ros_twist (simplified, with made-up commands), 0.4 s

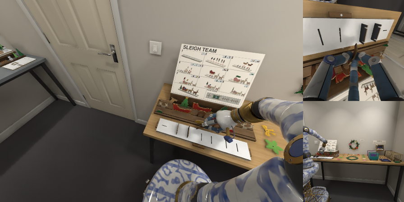R 377 -12 97, 13 47 -87, 47 74 47, 0, tips 0 -10 147, 4 4 146, -5 5 146. Base. Head 16 48. Camera 16 173 605, 65 19 -74, 28 -96 0

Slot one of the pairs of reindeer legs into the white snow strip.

twist: {linear: {x: -0.058, y: -0.072, z: -0.035}, angular: {x: 0.27, y: -0.31, z: 0.82}}
gripper: {position: 0.000}
thumb: {thumb_x: 0.000, thumb_y: 0.000, thumb_z: 0.000}
index: {index_x: 0.003, index_y: -0.001, index_z: 0.003}
middle: {middle_x: -0.001, middle_y: -0.003, middle_z: 0.002}
cmd_vel: {linear: {x: 0.000, y: 0.000}, angular: {z: 0.000}}
head: {pan: 0.00, tilt: 0.00}
